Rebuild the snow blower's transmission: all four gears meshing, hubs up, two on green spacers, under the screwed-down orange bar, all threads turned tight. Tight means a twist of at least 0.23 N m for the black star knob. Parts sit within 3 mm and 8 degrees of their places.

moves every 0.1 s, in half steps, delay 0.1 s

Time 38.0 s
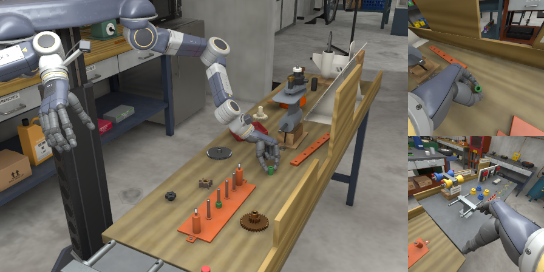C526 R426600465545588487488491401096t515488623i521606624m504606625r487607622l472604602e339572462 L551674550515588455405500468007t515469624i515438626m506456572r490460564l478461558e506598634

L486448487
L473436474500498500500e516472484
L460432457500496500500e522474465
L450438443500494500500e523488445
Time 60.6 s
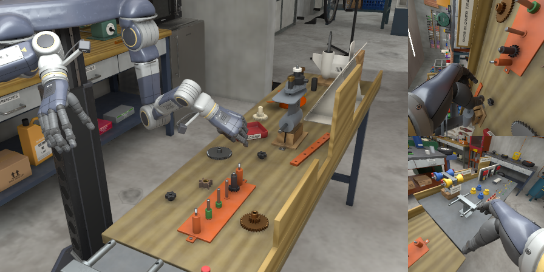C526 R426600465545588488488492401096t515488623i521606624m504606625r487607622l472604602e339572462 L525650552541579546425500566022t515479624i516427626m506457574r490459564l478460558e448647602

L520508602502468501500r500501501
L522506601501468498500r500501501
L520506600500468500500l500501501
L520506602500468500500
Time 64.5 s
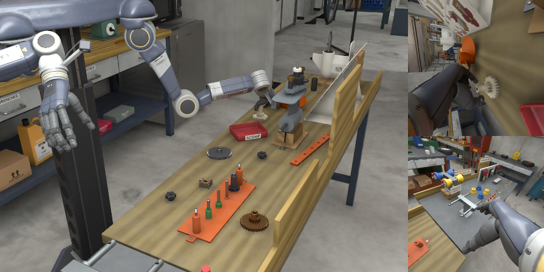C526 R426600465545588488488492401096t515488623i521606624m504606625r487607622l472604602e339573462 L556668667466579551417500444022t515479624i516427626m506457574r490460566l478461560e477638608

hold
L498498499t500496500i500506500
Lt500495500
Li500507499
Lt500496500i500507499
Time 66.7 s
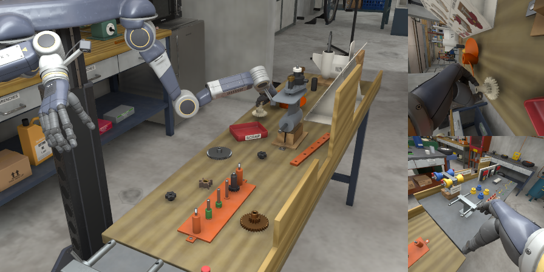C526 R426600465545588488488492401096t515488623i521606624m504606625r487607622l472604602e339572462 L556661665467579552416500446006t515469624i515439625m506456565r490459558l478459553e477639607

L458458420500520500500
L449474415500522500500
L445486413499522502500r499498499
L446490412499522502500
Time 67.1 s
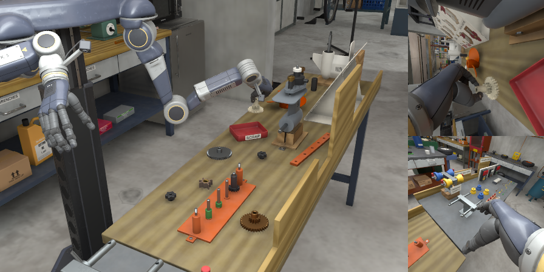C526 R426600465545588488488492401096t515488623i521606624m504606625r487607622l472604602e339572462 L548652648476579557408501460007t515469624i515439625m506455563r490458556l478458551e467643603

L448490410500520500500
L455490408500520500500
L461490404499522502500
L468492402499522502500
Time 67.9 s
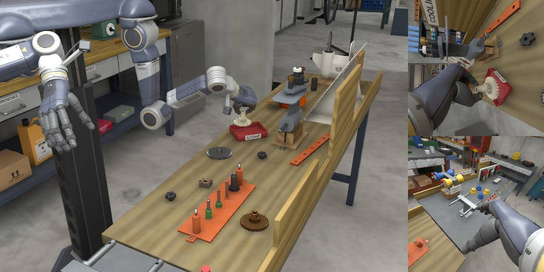C526 R426600465545588488488492401096t515488623i521606624m504606625r487607622l472604602e339572462 L532648606495578562400500493007t515469624i515439625m506455563r489457556l478458551e450647602

L477490401497520501500
L476488403499520502500
L476488403500522500500
L478490404500522500500e530492481
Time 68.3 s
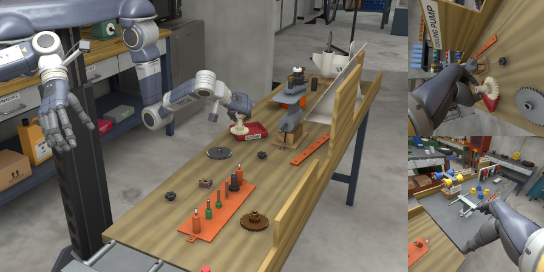C526 R426600465545588488488492401096t515488623i521606624m504606625r487607622l472604602e339572462 L527645583506579562400500509007t515469624i515439625m506455563r489457556l478458551e452647600

L478490404500522500500
L476488403497520501500
L476490403497522501500
L478490404500522500500
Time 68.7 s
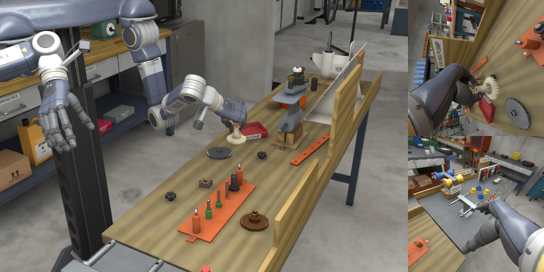C526 R426600465545588488488492401096t515488623i521606624m504606625r487607622l472604602e339572462 L522643558517579559404500528007t515469624i515439625m506455563r489457556l478458551e460644592

L476488403500522500500
L476488403497522501500
L476488405497522501500
L478490406500522500500
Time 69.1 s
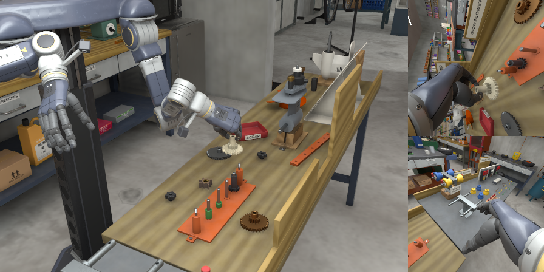C526 R426600465545588488488492401096t515488623i521606624m504606625r487607622l472604602e339572462 L518641538526579556409500542007t515469624i515439625m506455563r489457556l478458551e464641584

L479492406498522499500
L479506419498520499500
L484522437500516500500
L490532463
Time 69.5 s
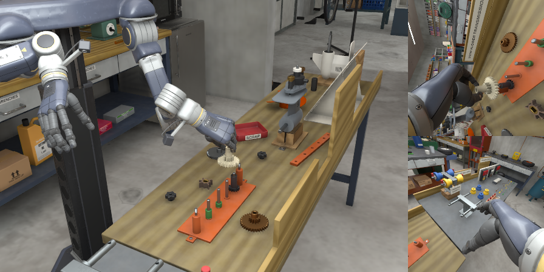C526 R426600465545588488488492401096t515488623i521606624m504606625r487607622l472604602e339572462 L513641516535578551418500557007t515469624i515439625m506455563r489457556l478458551e466636573

L496532486497504501500
R501498504 L501524498
L501514503498500499500
L501508503
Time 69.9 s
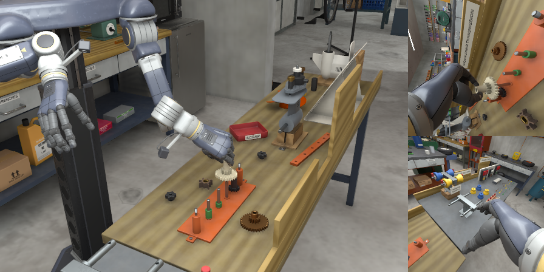C526 R426600465545588488488492401096t515488623i521606624m504606625r487607622l472604602e339572462 L512647512536579550420500560007t515469624i515439625m506455563r489457556l478458551e465636573

L499504504
hold
L499500502
L501500503
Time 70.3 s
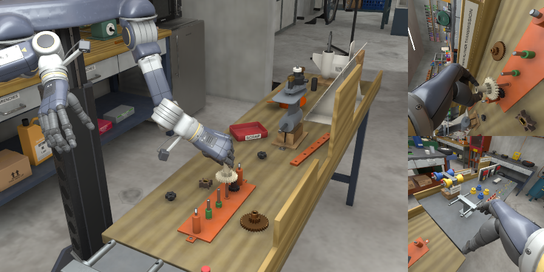C526 R426600465545588488488492401096t515488623i521606624m504606625r487607622l472604602e339572462 L512648512537579549420500559007t515469624i515439625m506455563r489457556l478458551e465637574

hold
hold
hold
hold
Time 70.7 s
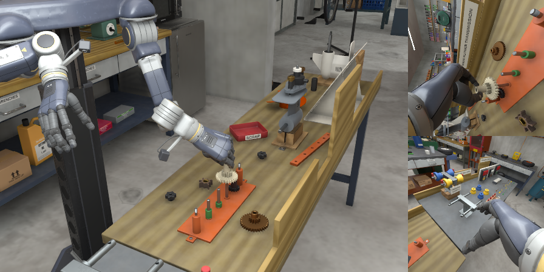C526 R426600465545588488488492401096t515488623i521606624m504606625r487607622l472604602e339572462 L512648512537579549420500559007t515469624i515439625m506455563r489457556l478458551e465637574

hold
L501498504
hold
L501500504
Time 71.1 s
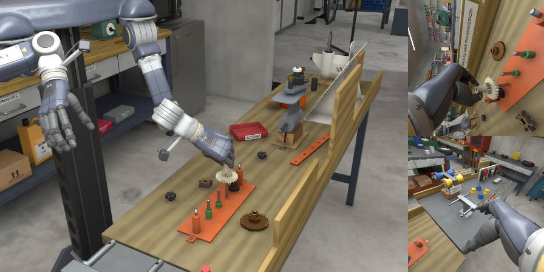C526 R426600465545588488488492401096t515488623i521606624m504606625r487607622l472604602e339572462 L512648512537579549420500559007t515469624i515439625m506455563r489457556l478458551e465637574

hold
hold
L499502502500504500500
L498504499500510500500
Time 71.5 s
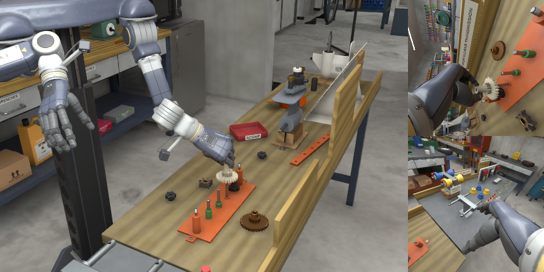C526 R426600465545588488488492401096t515488623i521606624m504606625r487607622l472604602e339572462 L513649512537579549420500559007t515469624i515439625m506455563r489457556l478458551e465637574

L498506499500510500500
L499508502500506500500
L499510502
L499512502
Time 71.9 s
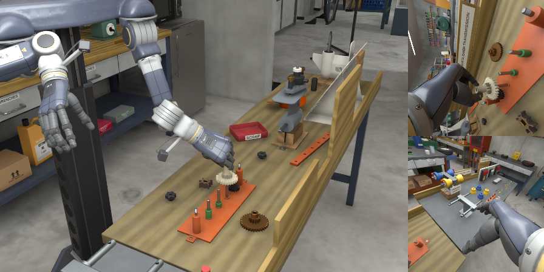C526 R426600465545588488488492401096t515488623i521606624m504606625r487607622l472604602e339572462 L513650511540579547423500564007t515469624i515439625m506455563r489457556l478458551e464638576

L499522502
L499532502
L499536504
L499538504
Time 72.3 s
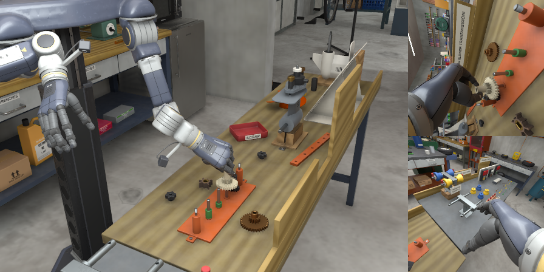C526 R426600465545588488488492401096t515488623i521606624m504606625r487607622l472604602e339572462 L512655511540579547423500564007t515469624i515439625m506455563r489457556l478458551e463639578

L499532502
L499522502
L499516504
L499512504
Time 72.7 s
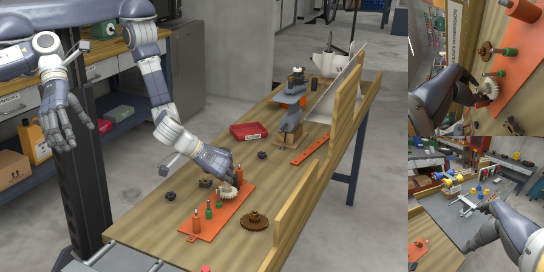C526 R426600465545588488488492401096t515488623i521606624m504606625r487607622l472604602e339572462 L512663511540579547423500564007t515469624i515439625m506455563r489457556l478458551e462640580

L499510502t501491498m500500499
L499510502
L499506502
hold
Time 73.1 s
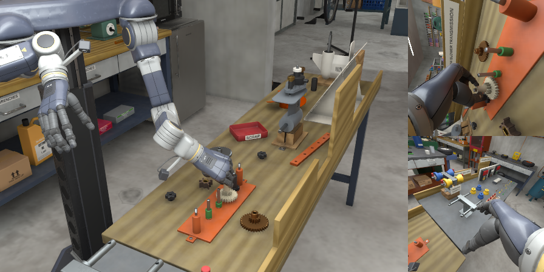C526 R426600465545588488488492401096t515488623i521606624m504606625r487607622l472604602e339572462 L512665511540579547423500564007t515469624i515439625m506455563r489457556l478458551e461641580

hold
Lt500492498i501508498
L501500504t500503501i500495502m500500502r500500501
Lt500518503i499477503m500500504l500501501
Lt499534501i498461499m500501508r500502506
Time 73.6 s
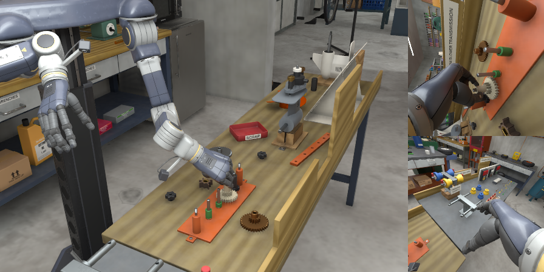C526 R426600465545588488488492401096t515488623i521606624m504606625r487607622l472604602e339572462 L512666511540579547423500564011t515471625i515436627m507455563r490457556l478458551e461641580

Lt500537497i500471498m500501509r500501506l501503505
Lt500525496i501479496m500501507r500501504l501501504
Lr500500502l501501503
Lr500500502l500500502
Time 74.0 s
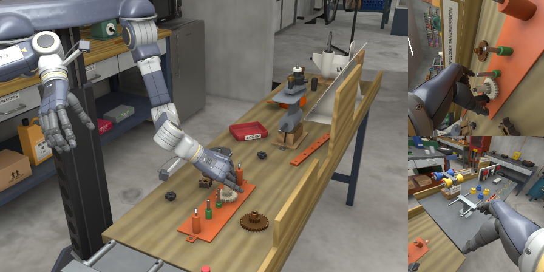C526 R426600465545588488488492401096t515488623i521606624m504606625r487607622l472604602e339572462 L512666512540579547423500564068t515510624i515398625m507457573r490458562l478460555e461641580

hold
Lr500500502l500500502
hold
Ll501500502
L499498502t500494501i500506501r500501502l501500502
L500486500t500485501i500516500
L503470499t500485499i500517496
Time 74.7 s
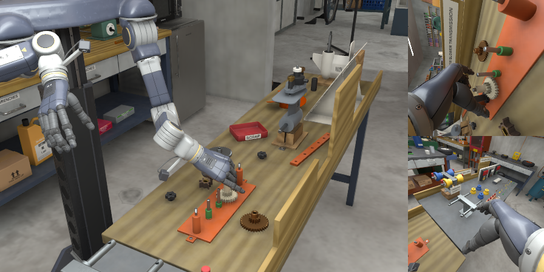C526 R426600465545588488488492401096t515488623i521606624m504606625r487607622l472604602e339572462 L512666512540579547423500564069t515510623i515396624m507457574r490459565l479461559e461641580

L510458491492500506500t500488494i500515488
L515452482485498514500t501489487i501513484
L524456474479498518500t501489485i501510489
L528466467474498521500t501488489i501509495
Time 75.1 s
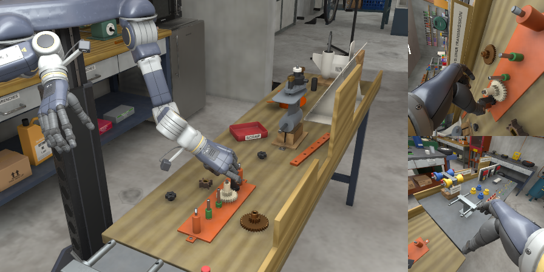C526 R426600465545588488488492401096t515488623i521606624m504606625r487607622l472604602e339572462 L514658509535583543423500564038t515491618i516420613m507457574r490459566l479461560e464639577

L532486462471496522500t500494494i500502499
L533504460471496522500t500498498i501503500
L533518460471498522500t500499499i500501499
L535526461471496522500t500498499i500503499m500500499r500500499l500500499
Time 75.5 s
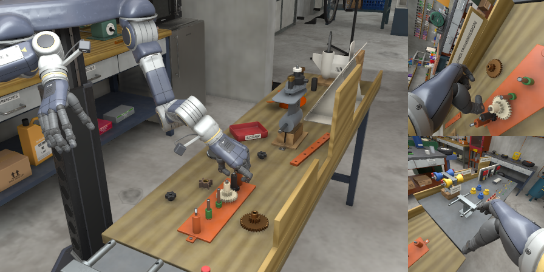C526 R426600465545588488488492401096t515488623i521606624m504606625r487607622l472604602e339572462 L520655499520595525422500562024t516481607i517427608m507457574r490459566l479461560e468635572

L534530463471496522500t501496500i500501500m500500501r500501500l501500500
L532532462469498521500t500499500i500502500m500499500r500500499l500500499
L528530467473498518500t500499500i500500501m500500501r501500500l500500501
L523526476478498516500t500499500i500502500l500501500
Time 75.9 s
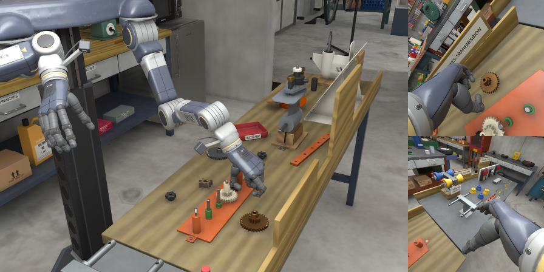C526 R426600465545588488488492401096t515488623i521606624m504606625r487607622l472604602e339572462 L527661489503600504420500560020t517478606i517429607m506457574r490460566l479461559e471633571

L513522486486498510500i500499500l500500501
L504520493r499500500
L501514498498500499500r499500500
L500508500
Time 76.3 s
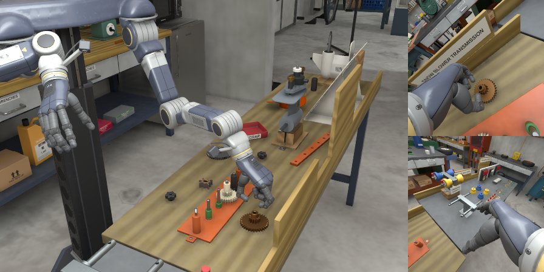C526 R426600465545588488488492401096t515488623i521606624m504606625r487607622l472604602e339572462 L530667485494600494419499559019t517477606i517429608m507457575r490460566l479461560e472632570

hold
L499502504
hold
hold
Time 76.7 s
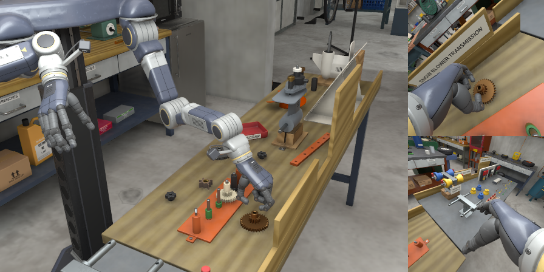C526 R426600465545588488488492401096t515488623i521606624m504606625r487607622l472604602e339572462 L530668484495600493420500559019t517477606i517429608m507457575r490460566l478461560e472632570

hold
L504512499
L508526496
L505530498
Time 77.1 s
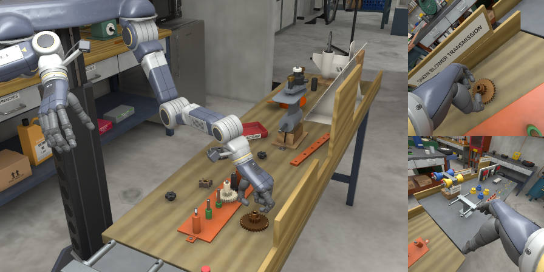C526 R426600465545588488488492401096t515488623i521606624m504606625r487607622l472604602e339572462 L531670484495600493420500559019t517477606i517429608m507457575r490460566l478461560e472632570

L500526500
L499516504
hold
hold
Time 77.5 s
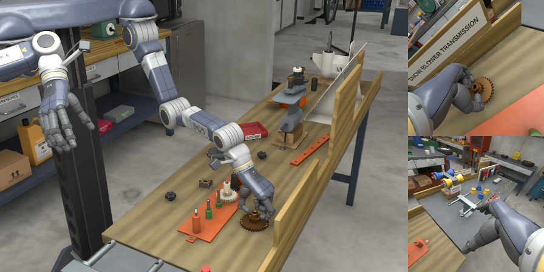C526 R426600465545588488488492401096t515488623i521606624m504606625r487607622l472604602e339572462 L531675484495600493420500559019t517477606i517429608m507457575r490460566l478461560e472632570

hold
Lt500496500i500504500
Lt501495500i501505500
Li501505500
Li500505500
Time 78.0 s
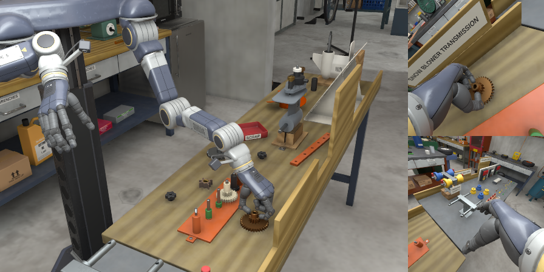C526 R426600465545588488488492401096t515488623i521606624m504606625r487607622l472604602e339572462 L531675484495600493420500559014t517473606i517433608m507457575r490460566l478461560e472632570

L499498502t500499500i500505500
Lt500498500i501505500
Lt500497500i500499500
Lt500496500i500499500
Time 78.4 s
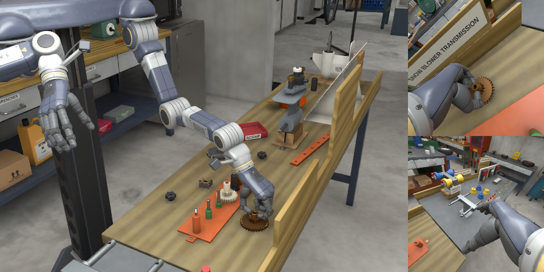C526 R426600465545588488488492401096t515488623i521606624m504606625r487607622l472604602e339572462 L532675484495600493420500559009t517471606i518437608m507457575r490460566l478461560e472632570

Lt500499500i500501500
Lt501493496i502510495m500500498r500500499l501500498
Lt502484491i504519489m500500497r500500497l501500497
Lt503478487i505523485m500500497
Li505522486m500500497r500500497l501500497
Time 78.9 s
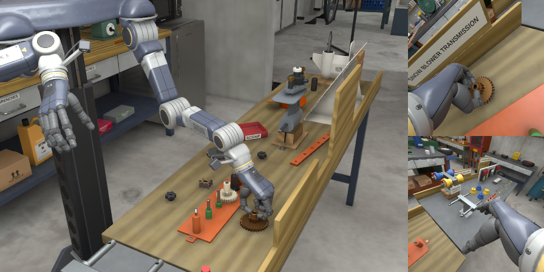C526 R426600465545588488488492401096t515488623i521606624m504606625r487607622l472604602e339572462 L531675484495600493420500559006t518469606i518438607m507457572r490460564l479461558e472632570

Lt503476486i505523485m500500497r500500497
L499498502m500500497l501500498
Lm500500497r500500497l500500498
L499496502
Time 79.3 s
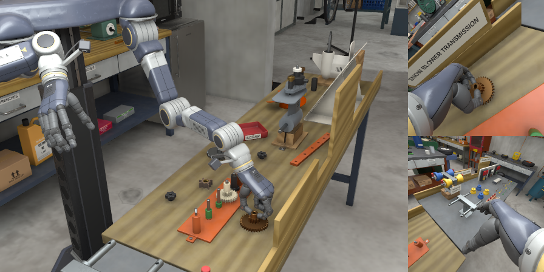C526 R426600465545588488488492401096t515488623i521606624m504606625r487607622l472604602e339572462 L531675484495600493420500559005t518468606i518438608m507457569r490460561l479461555e472632570

Lm500500497r500499497l500500498
hold
L499494502t502477485i505524483m500500497r500499498l500499498
hold
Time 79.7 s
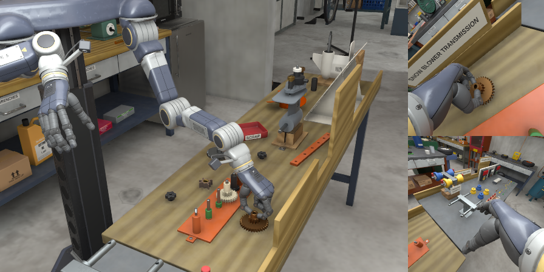C526 R426600465545588488488492401096t515488623i521606624m504606625r487607622l472604602e339572462 L531675484495600493420500559005t518468607i518438608m507457565r490459558l479461553e472632570

hold
L499476502m500499499r500499499l500499499
L494458506
L480438516498504499500
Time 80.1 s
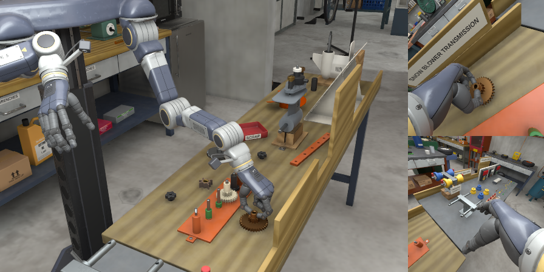C526 R426600465545588488488492401096t515488623i521606624m504606625r487607622l472604602e339572462 L531674484495600493420500559005t518468607i518438609m507456563r490459557l478459552e472632570

L463424527500508500500m500499500r499498499l500499500e497512520
L449418537500512500500
L437428548499516502500
L429448552499516502500
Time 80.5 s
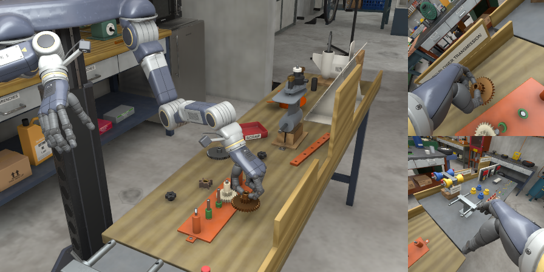C526 R426600465545588488488492401096t515488623i521606624m504606625r487607622l472604602e339572462 L524659489495600493423501564006t518467607i518438609m507455563r490457556l478458551e470635574

L429466552500514500500
L443486542502510501500
L460500529502508501500
L480508516
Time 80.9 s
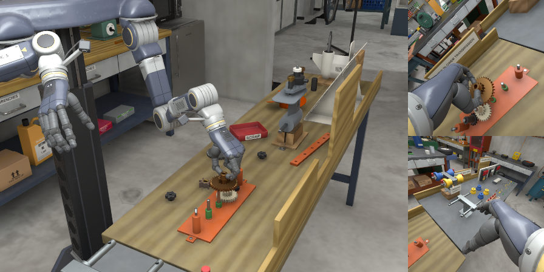C526 R426600465545588488488492401096t515488623i521606624m504606625r487607622l472604602e339572462 L510652499494600493430501571006t518467607i518438609m507455563r490457556l478458551e464640582

L493508508
L499506504
L499502502
L499500502
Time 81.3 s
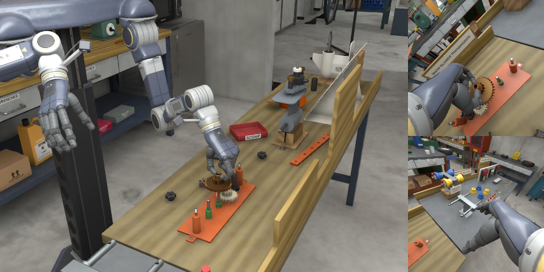C526 R426600465545588488488492401096t515488623i521606624m504606625r487607622l472604602e339572462 L507654501494600494431500572006t518467607i518438609m507455563r490457556l478458551e462642584

hold
hold
L499496504
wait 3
L501502503499496502500
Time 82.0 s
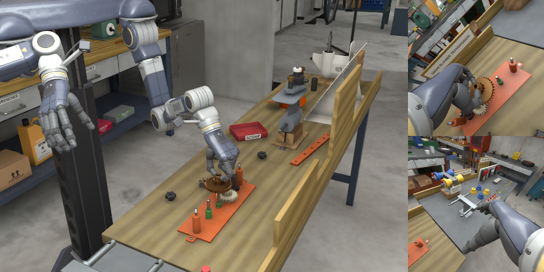C526 R426600465545588488488492401096t515488623i521606624m504606625r487607622l472604602e339572462 L507655501494600494431500572006t518467607i518438609m507455563r490457556l478458551e461642584

L501510503499494502500
L499512504500496500500
L499510504
L499512502
